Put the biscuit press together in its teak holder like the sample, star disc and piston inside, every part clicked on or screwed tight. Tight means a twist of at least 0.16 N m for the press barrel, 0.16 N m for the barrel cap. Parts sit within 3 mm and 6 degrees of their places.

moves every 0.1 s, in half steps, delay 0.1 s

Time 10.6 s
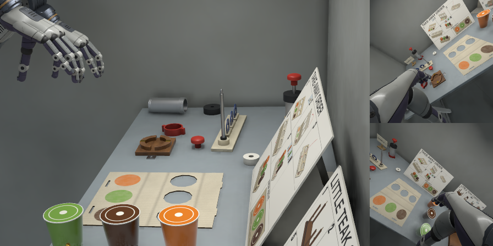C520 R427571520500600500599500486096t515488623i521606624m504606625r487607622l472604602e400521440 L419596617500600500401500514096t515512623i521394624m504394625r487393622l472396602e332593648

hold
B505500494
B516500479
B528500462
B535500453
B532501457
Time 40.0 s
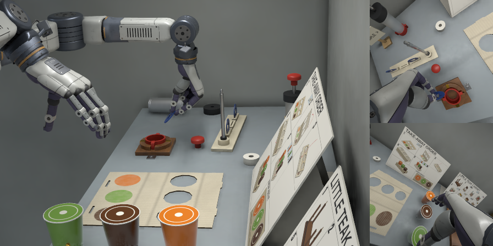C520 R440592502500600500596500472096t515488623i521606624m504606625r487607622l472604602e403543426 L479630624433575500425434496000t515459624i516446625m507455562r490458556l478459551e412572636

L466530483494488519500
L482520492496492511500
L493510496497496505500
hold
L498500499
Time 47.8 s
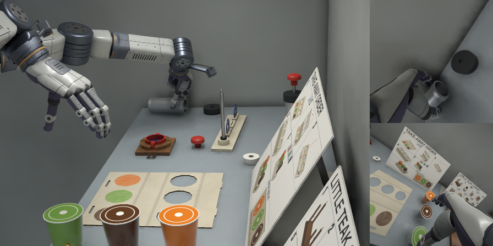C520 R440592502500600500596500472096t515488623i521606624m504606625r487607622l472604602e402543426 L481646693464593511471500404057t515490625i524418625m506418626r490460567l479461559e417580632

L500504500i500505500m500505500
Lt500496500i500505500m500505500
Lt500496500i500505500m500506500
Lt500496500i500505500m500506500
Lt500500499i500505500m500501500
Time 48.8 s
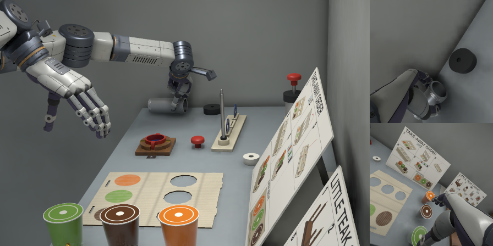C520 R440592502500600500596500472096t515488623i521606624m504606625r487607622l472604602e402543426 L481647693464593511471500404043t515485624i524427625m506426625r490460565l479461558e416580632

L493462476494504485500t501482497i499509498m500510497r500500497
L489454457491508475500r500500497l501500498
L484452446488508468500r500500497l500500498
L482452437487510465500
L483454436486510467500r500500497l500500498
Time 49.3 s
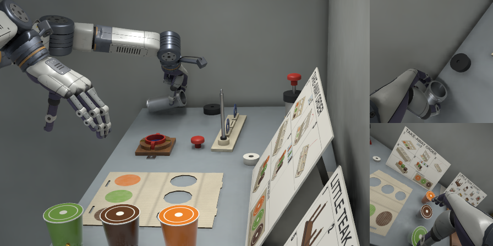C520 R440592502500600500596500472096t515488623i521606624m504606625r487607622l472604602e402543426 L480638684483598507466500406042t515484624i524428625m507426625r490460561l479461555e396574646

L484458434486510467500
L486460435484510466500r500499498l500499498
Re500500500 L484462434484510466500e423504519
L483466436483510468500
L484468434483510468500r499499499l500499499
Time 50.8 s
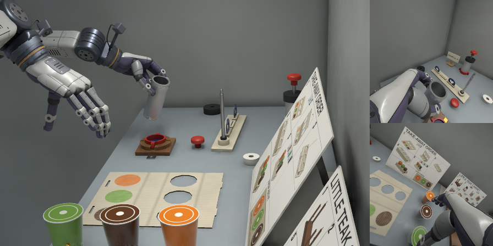C520 R440592502500600500596500472096t515488623i521606624m504606625r487607622l472604602e403542426 L471614631558571461444500417042t515484624i524428625m507426625r490458556l478458551e347581652

L487518440480510475500
L490528460484508480500
L494528478488506484500
L499520490
L500510496
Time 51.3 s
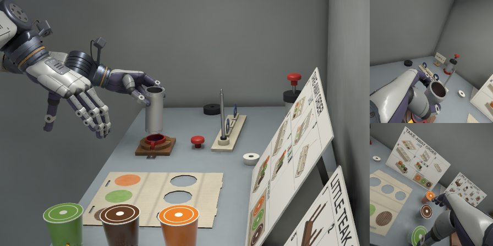C520 R440592502500600500596500472096t515488623i521606624m504606625r487607622l472604602e403542426 L469619619567553448438500421042t515484624i524428625m507426625r490458556l478458551e342590649

L501504498500500500500
L500500500
L499498502
hold
hold
hold
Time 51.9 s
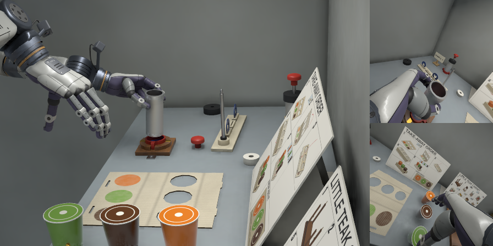C520 R440592502500600500596500472096t515488623i521606624m504606625r487607622l472604602e403542426 L469620619567553448438500421042t515484624i524428625m507426625r490458556l478458551e342590649

L499506502503500504500
L498514504505500507500
L498516504
L500512500
L505506496
L509502491
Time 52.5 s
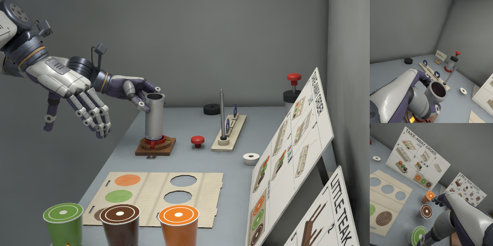C520 R440592502500600500596500472096t515488623i521606624m504606625r487607622l472604602e403542426 L468623619565556449438500421042t515484624i524428625m507426625r490458556l478458551e343589649

L505502496497500496500
L497504501495500493500
L488506509491500488500
L483506514488500484500
L483506514490500485500
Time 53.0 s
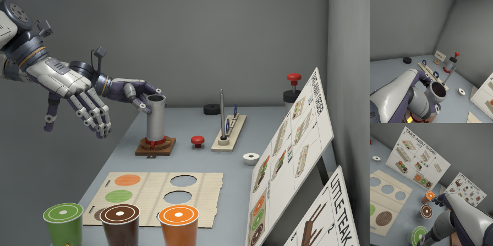C520 R440592502500600500596500472096t515488623i521606624m504606625r487607622l472604602e403542426 L468624619568550446438500421042t515484624i524428625m507426625r490458556l478458551e340595647

L488506509491500491500
L493508505496500495500
L497506501
L500504500
hold
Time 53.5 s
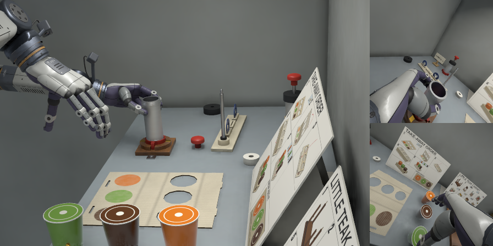C520 R440592502500600500596500472096t515488623i521606624m504606625r487607622l472604602e403542426 L466625621571543444438501421042t515484624i524428625m507426625r490458556l478458551e336599645

hold
hold
Lt501491499i500504500m499505499
Lt501500500i500501500m500501500
Lt500502500i500498500m500498500
Lt500504500i500497500m501496500
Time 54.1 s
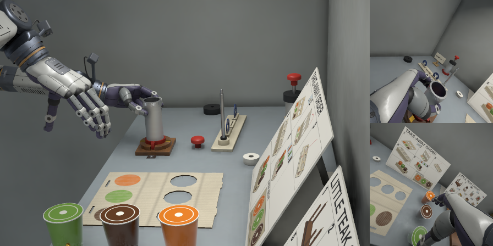C520 R440592502500600500596500472096t515488623i521606624m504606625r487607622l472604602e403542426 L467625621571543444438500421046t515486624i524426625m507425626r490458556l478458551e336599645

L498494499506498510500t500508500i500489500m500489500r500501502l500501501
L501492498512494523500t500506500i500490500r500503503l501503503
L502490496518492530500t500503500m499494500r500501506l500501504
L505490496519492531500i500498500m500499500r500500504l500501503
L505490496519492531500t500499500r500500503l501501505
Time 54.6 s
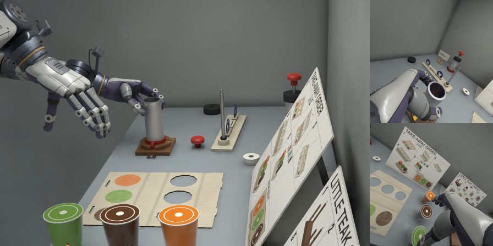C520 R440592502500600500596500472096t515488623i521606624m504606625r487607622l472604602e403542426 L466624621564561453442498418062t515492624i524415625m506415626r490460561l478460555e343587650

L505490496519492531500r500500502
L503490495518492533500r500500502l501500504
L505490496518494533500r500500502l500500502
L505490496519494531500r500500502
L505492496519492531500r500500502
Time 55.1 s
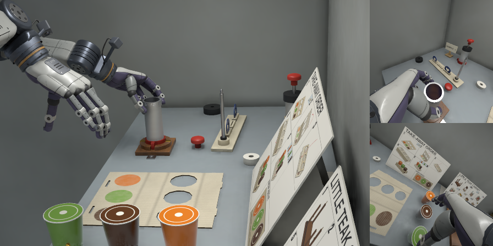C520 R440592502500600500596500472096t515488623i521606624m504606625r487607622l472604602e403542426 L467622621546583468448496415061t515491624i524415625m507415626r490460565l479461559e357578653

L504492497519492531500
L506492497518492533500
L506492497519492531500
L505492496519492531500
L505492496519492531500
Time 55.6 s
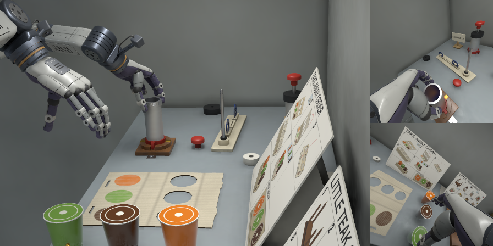C520 R440592502500600500596500472096t515488623i521606624m504606625r487607622l472604602e403542426 L467621620523596486455497411061t515491624i524415625m507415626r490460566l479461560e375574652

L505494496519492531500t500495500i500505500m500505500
L505494496518494530500
L505494496515494527500t500495500i500505500m500505500
L504496497509496516500t500496500i500505500m500506500
Lt500496500i500505500m500506500
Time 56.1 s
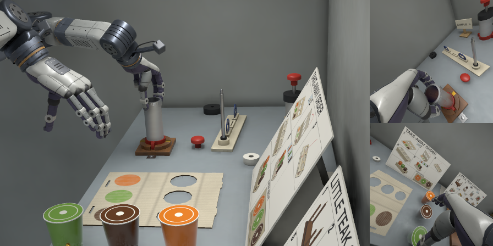C520 R440592502500600500596500472096t515488623i521606624m504606625r487607622l472604602e403542426 L467619620500600499461500408050t515486624i524421626m507421626r490460566l479461560e391571648

Lt500496500i500505500m500501500
Lt500499500i500501500m500502499
Lt500495499i499503499m500504498r500500499l500500499
Lt501490499i499505499m499506498r500500497l501500497
Lt501489499i499506499m499507499
Lt501489499i499507500m500507499r500500497l501499497
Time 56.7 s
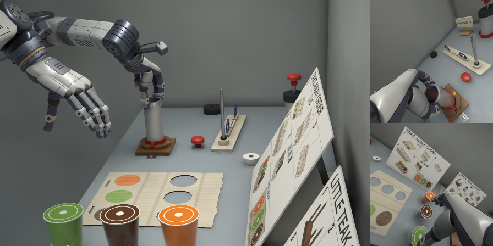C520 R440592502500600500596500472096t515488623i521606624m504606625r487607622l472604602e403542426 L467620620500600500461500408046t515484624i524423625m506423625r490460564l479461558e391571648

Lr500500497l501499497
L500500500500508500500i499507499r500500497
L500502500500522500500r500500497l500500498
L500504500500550500500
L500504500500580500500t499489498r500499497l500500498e428516519
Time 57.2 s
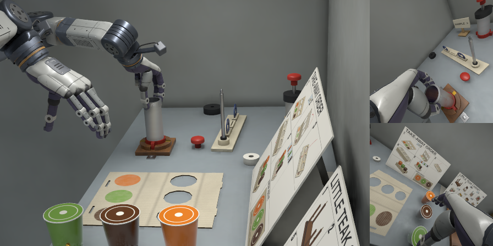C520 R440592502500600500596500472096t515488623i521606624m504606625r487607622l472604602e403542426 L467620620500600500452500412045t516484624i523423625m506423625r490460560l479460554e387572649

L500502500500602500500
L500502500500610500500e409526516
L500502500498608499500r499499499l500499499
L500502500499602497500e443500507
L500502500499598497500
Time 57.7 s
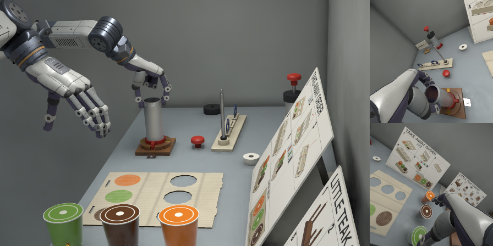C520 R440592502500600500596500472096t515488623i521606624m504606625r487607622l472604602e402543426 L467620620499600500402499481046t515484624i523424625m506423625r490459557l479460552e368576653

L502502501500594500500r500499499l500499499
L502502501498592499500
L502502501498594499500
L502500501500598500500
L502502501500602500500
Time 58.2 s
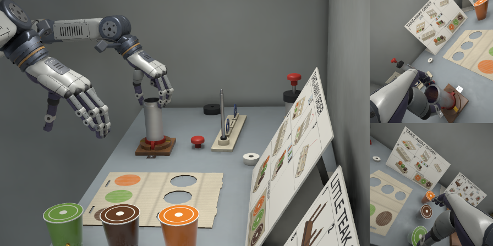C520 R440592502500600500596500472096t515488623i521606624m504606625r487607622l472604602e402543426 L467620620500600500419500559046t515484624i523424625m506424625r490458556l478458551e371574653

L503502499500606500500
L501500498500608500500
L501500498500610500500i500505500m500505499r500499500
L501500498500586500500t500495500i500502500m500502500
L501500498500546500500t500501500i499500500m500499500r500501500
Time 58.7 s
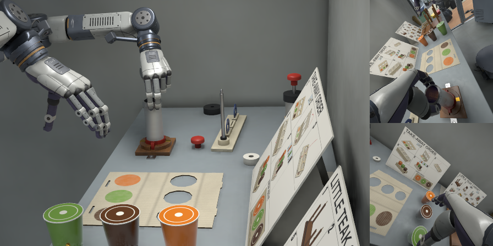C520 R440592502500600500596500472096t515488623i521606624m504606625r487607622l472604602e402543426 L467620620500600500498500600046t515484624i524424626m506424625r490457556l478458551e391572648

Lt499502500i500498500m500497500r500501500
L501500498t499504500i500495500m500495500
L501500498502474501500t499506500i500492500m500492500r500501502l500501502
L502500501502436501500i500494500m500494500r500501504l500501503
L498500504500408500500t500502500l501502506
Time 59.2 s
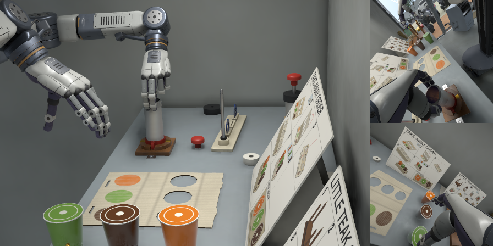C520 R441592502500600500596500472096t515488623i521606624m504606625r487607622l472604602e402543426 L468620619500600500490500599060t515491624i524416626m506416626r490459558l478459552e389572649

Re500498500 L496498503498398499500r500501506l500500504e410516523
L497498501498396499500l500500502
L501500498498396499500r500500504l500500502
L500502500500400500500r500500502
L500500500500404500500r500500502e457502504
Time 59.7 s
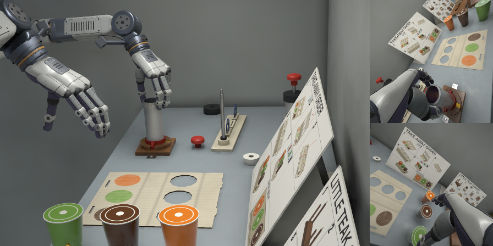C520 R440592502500600500596500472096t515488623i521606624m504606625r487607622l472604602e402543426 L467620620500600500421500562061t515491624i524415626m506415626r490460565l478460557e369574653

L498498499500406500500l501500501
L500500500498406499500
L500500500500404500500l500500501
L500500500500402500500l500501501
L503500499500398500500t500495500i500505500m500505500
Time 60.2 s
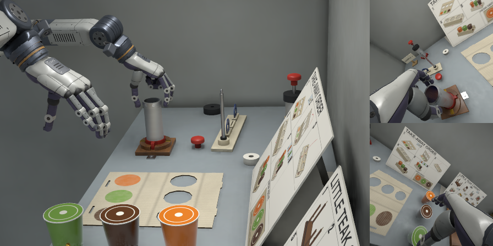C520 R440592502500600500596500472096t515488623i521606624m504606625r487607622l472604602e402543426 L467620620500600500401500484061t515491624i524415626m506415626r490460566l479460559e369573653

L502500501500398500500
L502500501500408500500t500495500i500505500m500505500
L500500500502444501500t500496500i500505500m500505500
L500502500501478503500t500496500i500505500m500505500
Lt500496500i500505500m500502500
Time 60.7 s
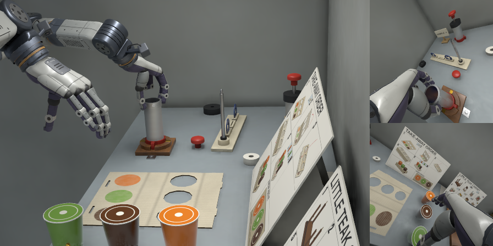C520 R440592502500600500596500472096t515488623i521606624m504606625r487607622l472604602e402543426 L467620620501600500434501425049t515486624i524422626m506422626r490460566l479461559e382572651

Lt500498500i500501500
Lt500493499i499503499m500504498r500500498l500500499
Lt500489499i499505499m500506498r500500497l501500497
Li499506499r500500497
L499500502500510500500t501489499i499507499m500507499r500500497l501499497
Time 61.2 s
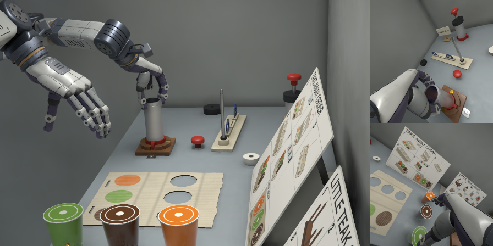C520 R440592502500600500596500472096t515488623i521606624m504606625r487607622l472604602e402543426 L467620620500600500434500425046t515484624i524423625m506422625r490460563l479461557e383572651

L499502502500526500500r500500497
Re500498500 L498504499500556500500r500500497l500500498e449510510
L498504499500588500500t499488498r500500497l500500498
L498504499500602500500
L497502501499602497500r500499497l500499498
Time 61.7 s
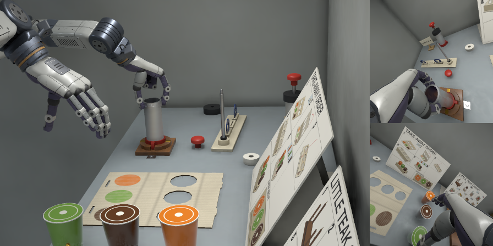C520 R440592502500600500596500472096t515488623i521606624m504606625r487607622l472604602e402543426 L467620620499600500405499470046t516484624i523424625m506423625r490460559l479460554e371574653

L500502500498596499500
L500502500498594499500
L500502500500592500500r499499499l500499499
L499502502501592498500
L500502500500594500500
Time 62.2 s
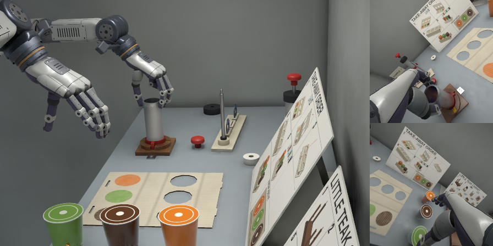C520 R440592502500600500596500472096t515488623i521606624m504606625r487607622l472604602e402543426 L467620620500600500413499549046t516484624i523424625m506423625r490459557l478459552e368573653

L500502500498598499500r500498499l500499499
L502502501500604500500
L502502501500610500500
L500502500500614500500
L501500498500594500500t499494500i500503500m500503500
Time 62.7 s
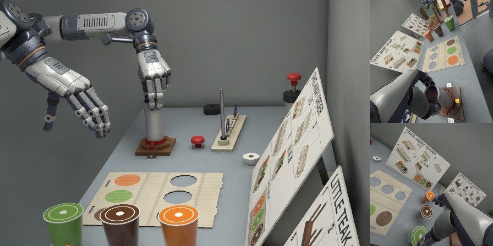C520 R440592502500600500596500472096t515488623i521606624m504606625r487607622l472604602e402542426 L467620620500600500494500600046t516484624i523424625m506423625r490457556l478458551e386572650

L501500498500554500500t500499500i500501500m500501500
L500500500500520500500t500501500i500498500m500498500
Lt499503500i500495500m500495500
L498500499502480501500t499506500i500492500m500492500r500501502l500501501
L500500500502442501500t499506500r500502504l500501503
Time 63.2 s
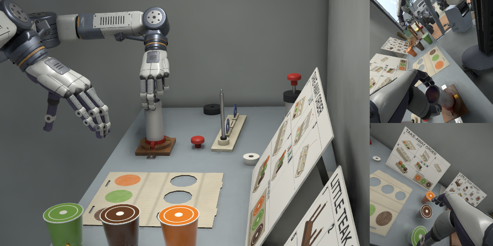C520 R440592502500600500596500472096t515488623i521606624m504606625r487607622l472604602e402542426 L467620620500600500505500600055t516489625i524419625m506419626r490457556l478458551e392572648

L500500500500412500500t499503500r500503505l500501504
L497498501500400500500r500501506l501502506e412510522
L497498501500396500500t500499500
L500498500499398497500r500499503l500500502
Re502498501 L503500499499400497500r500500502l500500502e436500508
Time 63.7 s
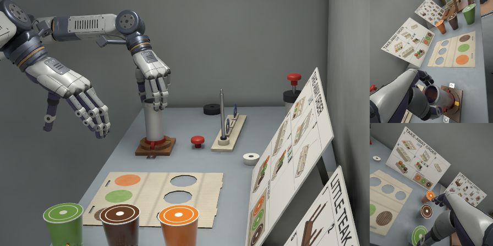C520 R440592502500600500596500472096t515488623i521606624m504606625r487607622l472604602e402543426 L467620620500600500424500564061t515491625i524415625m506415626r490459564l478460558e372573653

L501500498498406499500r500500502
L501498498498410499500
L500500500500410500500
L501500498500408500500e511498501
L503500499500406500500
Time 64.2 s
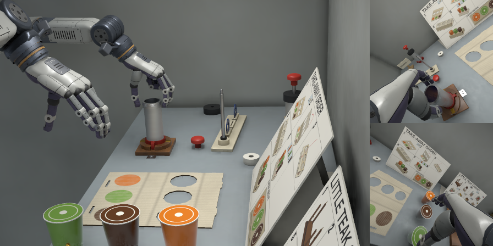C520 R440592502500600500596500472096t515488623i521606624m504606625r487607622l472604602e402543426 L467620620500600500400500498061t515491625i524415625m506415626r490459566l478461559e366572653

L502500501500402500500t500497500i500504500m500504500
L503500504500398500500t500495500i500505500m500505500
L502500501500400500500i500505500m500505500
L502500501500428500500t500496500i500505500m500505500
L500502500501466503500t500496500i500505500m500505500
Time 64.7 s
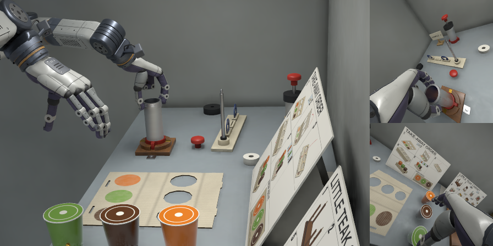C520 R440592502500600500596500472096t515488623i521606624m504606625r487607622l472604602e402543426 L467620619501600499431501427051t515486625i524421625m506420626r490459566l478461559e381572651

Lt500496500i500505500m500501500
L497500501t500501500i499500500
Lt500497500i500502500m500503499
L500500500500500500500t500492499i499505499m500506498r500500498l501500498
Lt500488498i499507499m500507498r500500497
L500500500500506500500r500500497l501499497
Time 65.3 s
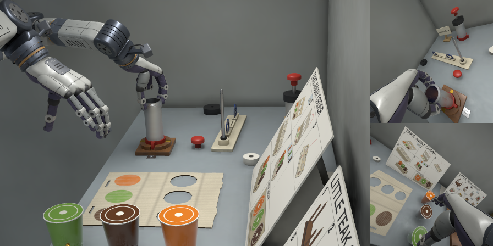C520 R440592502500600500596500472096t515488623i521606624m504606625r487607622l472604602e402543426 L467620620500600500434500425046t515484624i524423625m506422625r490459564l479460558e383572651

L498502499500520500500i500507499m500507499r500500497
L498502499500544500500r500500497l500500498
L498504499500576500500r500500497l500500498e435500514
L497502501500598500500r500500497l500500498
L497502501500602500500
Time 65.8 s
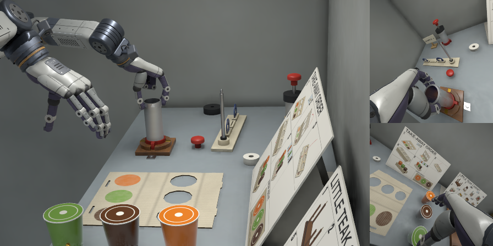C520 R440592502500600500596500472096t515488623i521606624m504606625r487607622l472604602e402543426 L467620620500600500407500463046t515484624i524423625m506423625r490459560l479460554e372572653

L498502499500598500500t501489499r500499497l500499498
L498502499498592499500
L499502502498590499500
L499502502498588499500r499499499l500499498
L500502500500590500500
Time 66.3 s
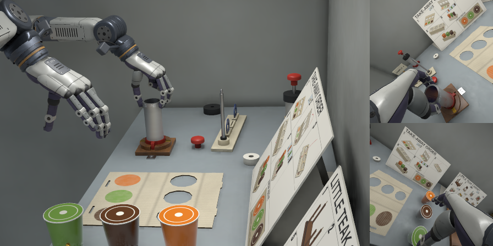C520 R440592502500600500596500472096t515488623i521606624m504606625r487607622l472604602e402543426 L467620620500600500409500542045t516484624i524423625m506423625r490458557l478458552e367571653

L500502500500594500500
L500502500500602500500
L500502500500610500500
L500502500500614500500
L500502500500610500500t500491499i499505500m500505499r500499499
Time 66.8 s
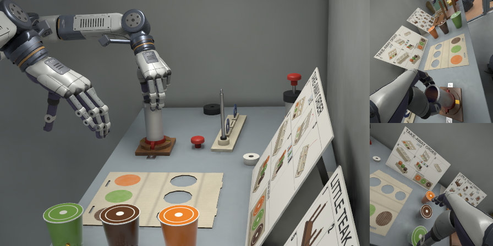C520 R440592502500600500596500472096t515488623i521606624m504606625r487607622l472604602e402543426 L467620620500600500485500599046t516484624i524424625m506423625r490458556l478458551e384572650

L500500500500576500500t500496500i500502500m500502500r500499500
L498500499500534500500t500501500i500499500m500499500r500501500
Lt500502500i500496500m500496500r500501500
L497500501500494500500t500504500i500495500m500494500
L500500500500462500500t499506500i500493500m500493500r500500503l500501501
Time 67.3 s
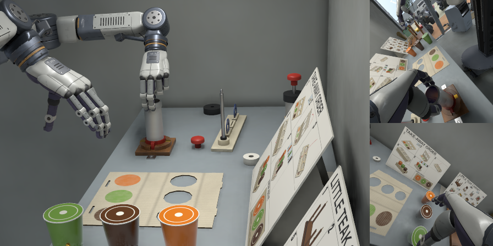C520 R440592502500600500596500472096t515488623i521606624m504606625r487607622l472604602e402543426 L466620620500600499508501600052t516487625i524420625m506419625r490458556l478458550e392573648

L502500501500426500500r500501504l501502505
L499498502500402500500t499502500m500498500r500501507l500502504
Re502500501 L497498501500396500500l501502506e410500521
L498498499500396500500r500501504
L501498498499398497500r500500502l501500504
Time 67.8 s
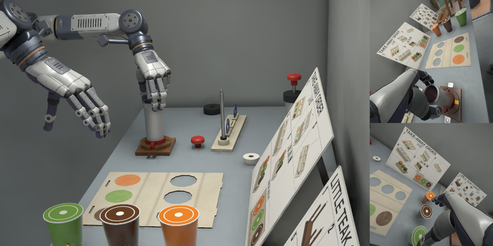C520 R440592502500600500596500472096t515488623i521606624m504606625r487607622l472604602e402543426 L466620620499600500436499577061t515491625i524415625m506415625r490460564l479461557e374572652

L500500500501404498500r500500502l500500502
L501500498498406499500
L501500498498410499500e483494502
L501500498498410499500
L503498499500408500500
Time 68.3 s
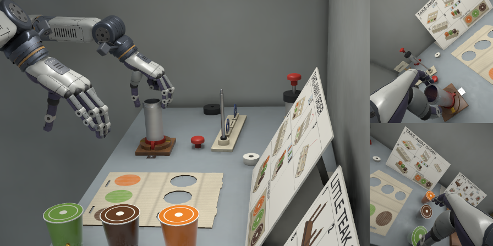C520 R440592502500600500596500472096t515488623i521606624m504606625r487607622l472604602e402543426 L466620620500600500400500507061t515491625i524415625m506415625r490460566l478461559e366570653

L502500501500402500500
L504500500500398500500t500496500i500505500m500505500
L502500501500398500500
L502500501502412501500t500496500i500505500m500505500
L502500501502448501500t500496500i500505500m500505500
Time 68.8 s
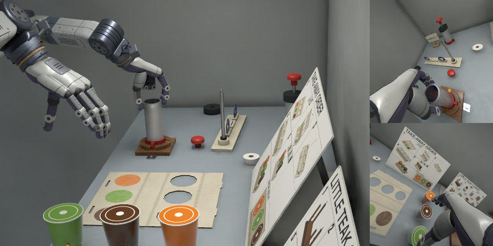C520 R440592502500600500596500472096t515488623i521606624m504606625r487607622l472604602e403543426 L467620620501600500428500431053t515488625i524420625m506420625r490460566l478461559e380570651

L502500501502480501500t500496500i500505500m500505500
L497500501t500496500i500505500m500500499
Lt500500499i499500500m500501500
Lt500496499i499502499m500504499
Lt500492499i499505499m500507499r500500497l501499498
Lt501489499i499507499
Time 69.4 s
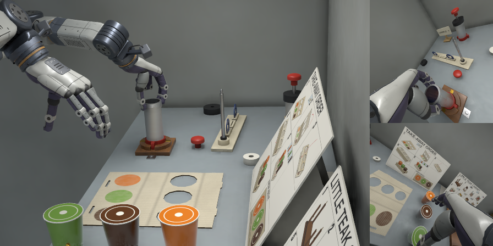C520 R440592502500600500596500472096t515488623i521606624m504606625r487607622l472604602e403543426 L467620620501600500434501425047t515484624i524423625m506422625r490460566l478461559e382571651

L500502500499512502500r500500497l501499497
L500502500500530500500r500500497
L498504499500560500500t500490499l500500498e448496512
L497504501500590500500r500500497l500500498
L497504501497600501500l500500498
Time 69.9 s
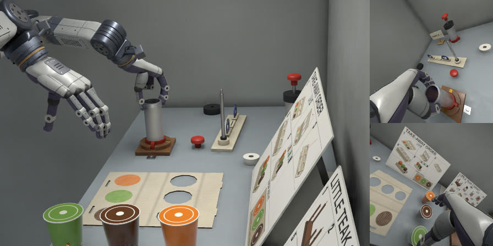C520 R440592502500600500596500472096t515488623i521606624m504606625r487607622l472604602e403543426 L467620620500600501416500446046t516483624i524423625m506422625r490460561l479460555e373570652

L497502501498598499500r500499497l500499498
L500502500498592499500
L500502500500588500500r500499498l500499498
L500502500500586500500
L500502500498586499500
